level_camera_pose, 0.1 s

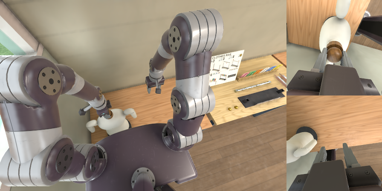R 64 604 386, -1 100 3, 96 0 28, 48. L -214 639 245, 0 100 0, 36 0 -93, 40. Base. Camera 1047, 0 87 50, 100 0 0
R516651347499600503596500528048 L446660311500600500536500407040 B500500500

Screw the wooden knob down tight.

L447660311500600500488500401035
